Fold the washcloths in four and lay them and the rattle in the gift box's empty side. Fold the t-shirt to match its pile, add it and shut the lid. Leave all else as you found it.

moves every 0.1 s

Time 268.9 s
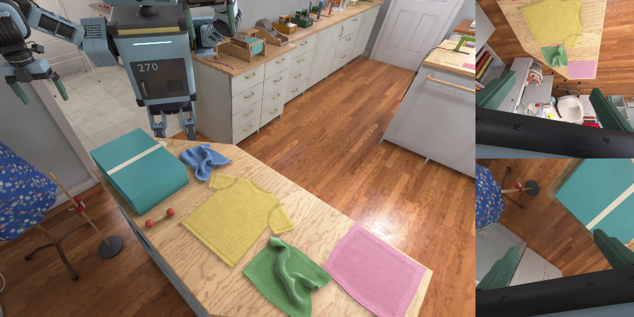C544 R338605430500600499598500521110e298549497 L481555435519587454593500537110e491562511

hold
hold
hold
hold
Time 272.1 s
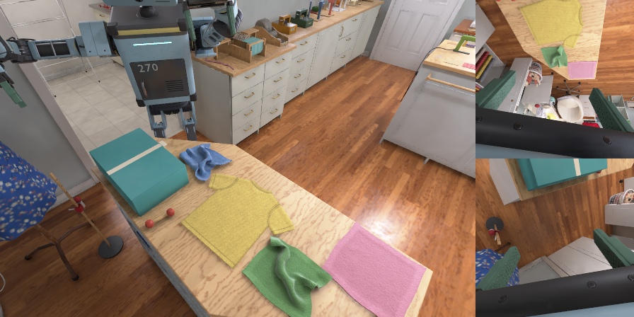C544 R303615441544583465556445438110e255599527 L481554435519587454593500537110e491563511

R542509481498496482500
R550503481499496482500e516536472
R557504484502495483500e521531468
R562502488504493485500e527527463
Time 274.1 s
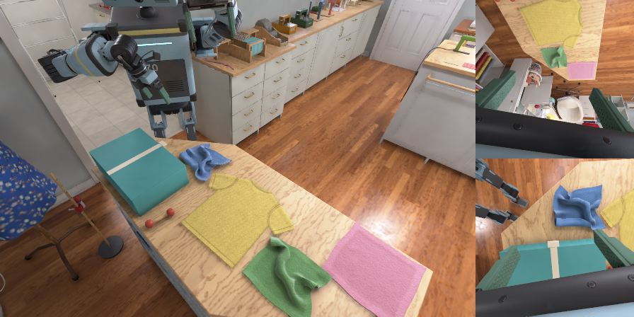C544 R423621463524596515580489441110e334591469 L481555435519587454593500537110e491563510

R512506513492502516500e531471506
R509505510491503515500e529472508
R506504507490504513500e526474510
R504503505490504512500e523477511
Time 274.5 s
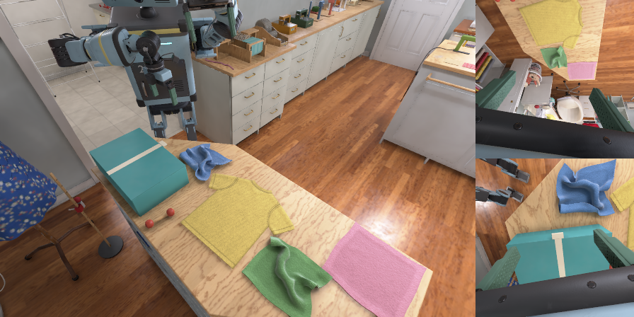C544 R426623467505600503579498438110e347579472 L481555435519587454593500537110e491563510

R502502503490504511500e521479511
R501502501491504510500e519482511
R501500499491503508500
R500499499492503507500e514485510
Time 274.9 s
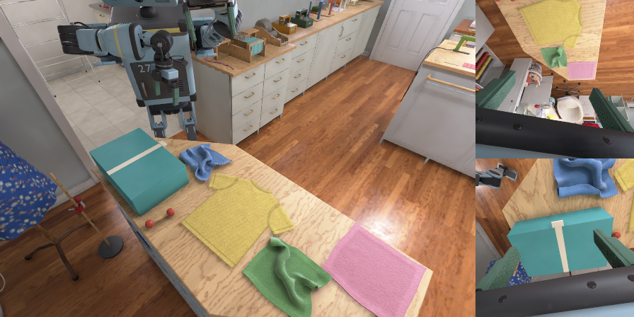C544 R427624468488598487575501433110e356570477 L481554435519587454593500537110e491563511

R499501499493503506500
R499499498494503505500e510490508
R499498498495503504500
R499499499496502503500
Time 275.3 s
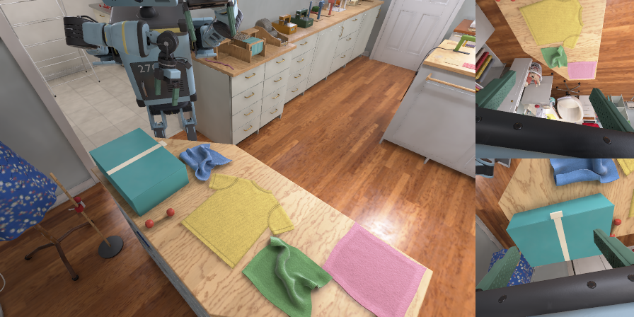C544 R426623467480596480571500430110e361566480 L481554435519586453593500537110e491563511

R499501500497501502500
hold
hold
hold
R497515496500500500460e498504497
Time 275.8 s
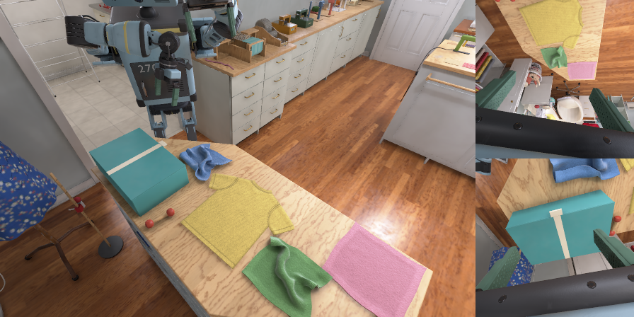C544 R426624467478595478571500429110e362565481 L481555435519587454593500537110e491563510

R493531492500500500460e496511493
R491537491501500500462e495516491
R492535492
R492536492
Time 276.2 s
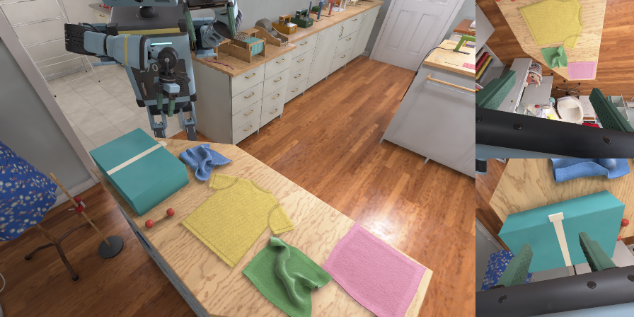C544 R423638463478595479571500429068e360571477 L481554435519587454593500537110e491563511

R492536493500499500500
R492536492
R493533492
R496520496
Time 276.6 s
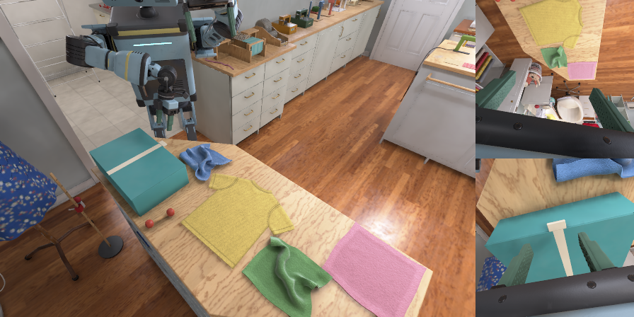C544 R420653460478595478571500430068e358580474 L481555435519587454593500537110e491563510

R498506499
R500500500
hold
R500501500500500500492
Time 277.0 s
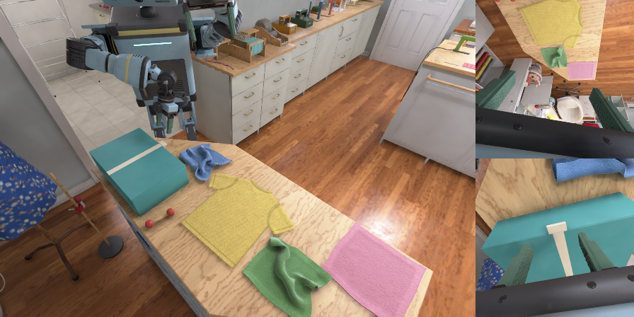C544 R419656459478595478571500430068e358581474 L481555435519587454593500537110e491563511

R498509498
R496518495e500507498
R496522494e500509498
R496522495
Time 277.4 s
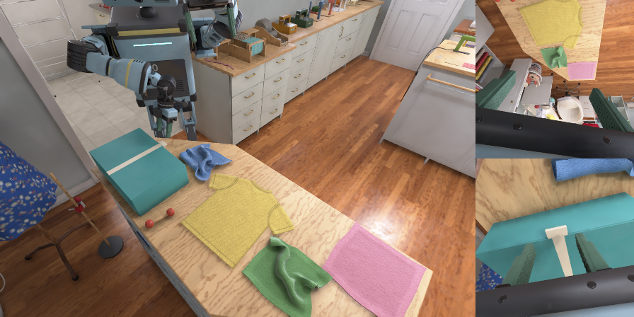C544 R418662458478595478571500430060e358584473 L481555435519587454593500537110e491564510

R496521495
R496522495
R496522495
R496520495
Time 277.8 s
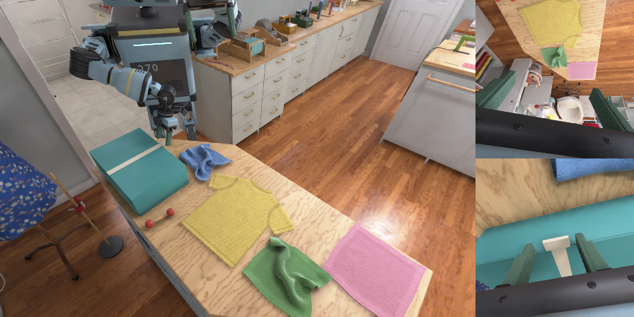C544 R416672455478595478571500430060e357590472 L481555435519587454593500537110e491563510

R497512497
hold
hold
hold
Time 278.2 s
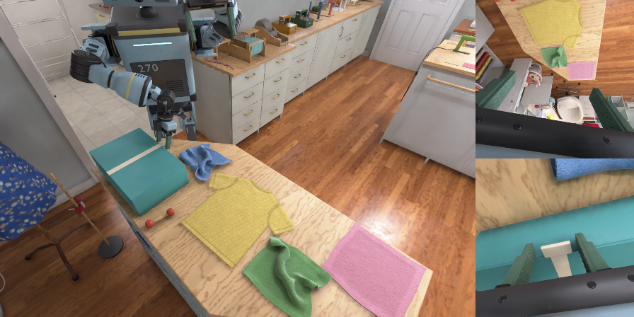C544 R415675455478595478571500430060e357592471 L481555435519587454593500537110e491563510

R500500500500501500497
hold
R500500500500500500497
hold
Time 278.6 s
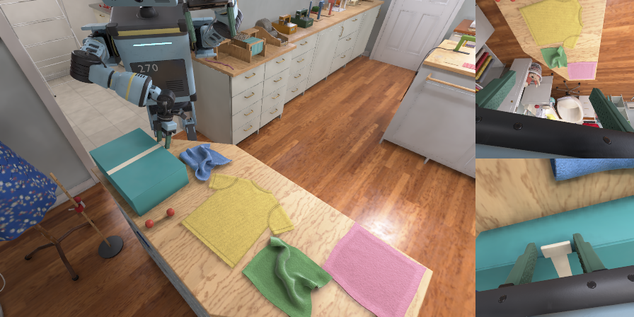C544 R415675455478595478571500429054e357592471 L481555435519587454593500537110e491563510

R500500500500500500497
hold
R500500500500500500497
hold
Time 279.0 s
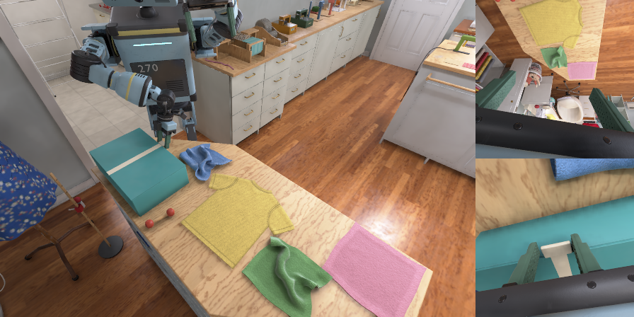C544 R415675455478595478571500429048e357592471 L481555435519587454593500537110e491563510

R500500500500500500497
hold
R500500500500500500497
hold
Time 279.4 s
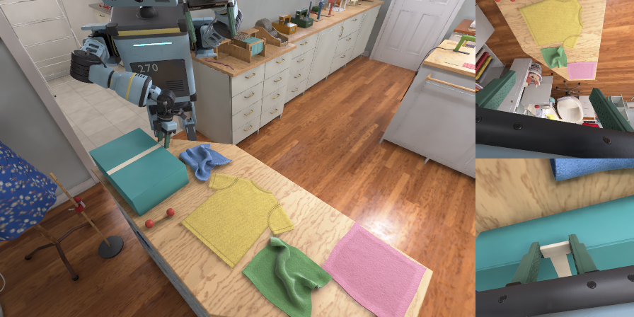C544 R415675455478595478571500429042e357592471 L481555435519587454593500537110e491563510

R500500500500500500497
hold
R500500500500500500497
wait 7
R500496500
R500491500
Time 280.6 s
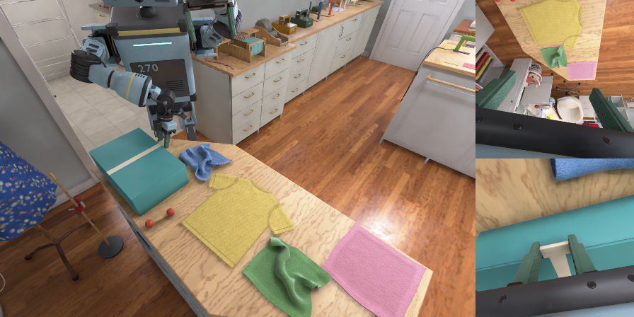C544 R415675455478595479571500429040e357592471 L481555435519587454593500537110e491563510

R500487499e499489501
R500485499
R499480499
R498476498
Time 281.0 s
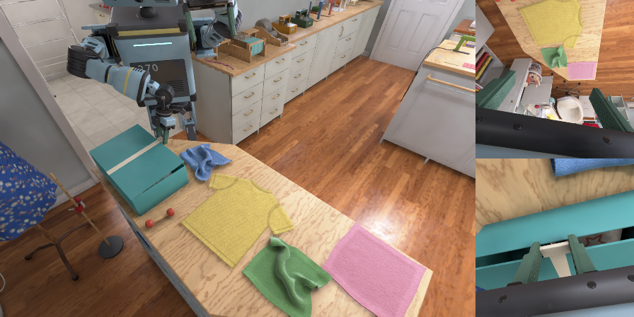C544 R415668454478595479571501430040e356587472 L481555435519587454593500537110e491563510

R496473496499501500500
R495470495
R494469493
R492468492499501500500e490480503
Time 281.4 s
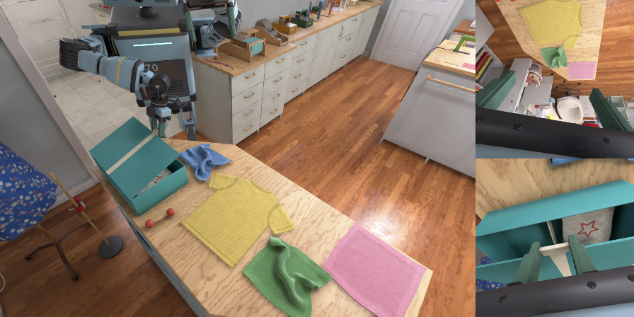C544 R413655452479595479571500430040e352581472 L481555435519587454593500537110e491563510

R490467490
R490470490
R494482493
R498494497
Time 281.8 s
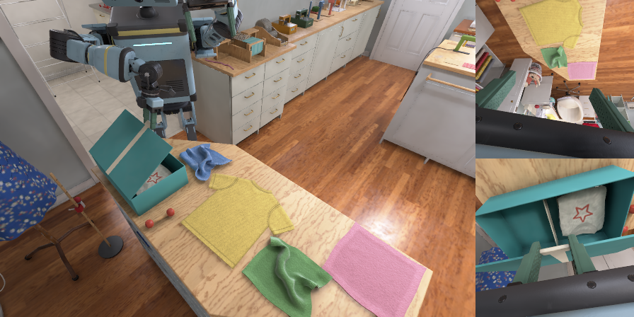C544 R409644449479595478571499429040e347574473 L481555435519587454593500537110e491563510

hold
hold
R494488494
R488475487
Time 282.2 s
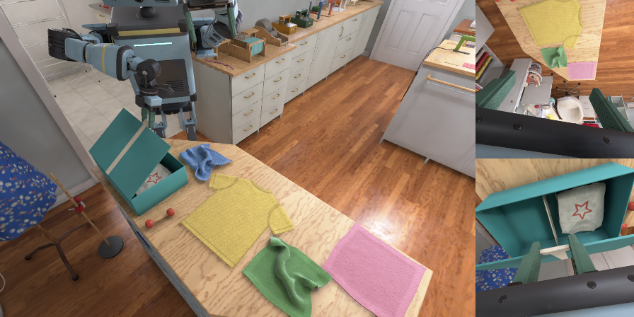C544 R407639447479595478571500429040e346573473 L482555435519587454593500537110e491563510

R483469483
R482470481e486486504
R481472479
R479473478
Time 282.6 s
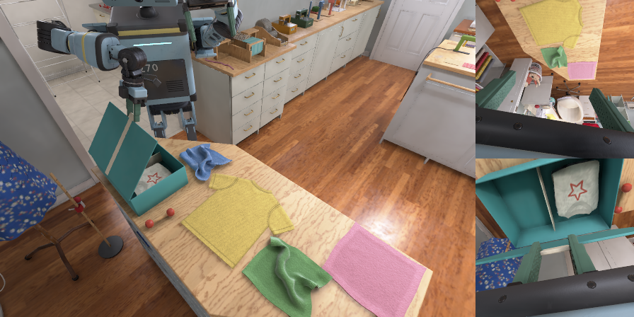C544 R400628440479595478571500429040e339568475 L481554435519587454593500537110e491563510

R478476477
R477477476
R476480474
R475482473
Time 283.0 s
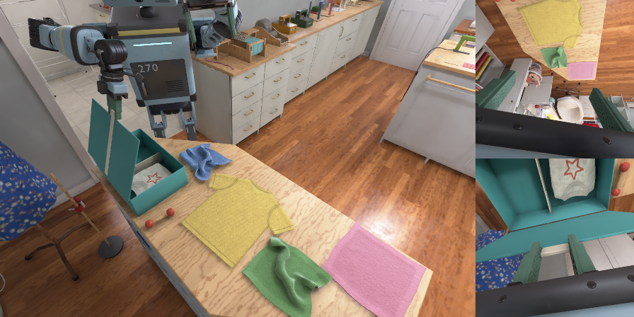C544 R388617428479595478571499430040e333566476 L481555435519587454593500537110e491563510

R474484473e491497501
R474487473e493497501
R473490472e494500500
R473494472e495503499
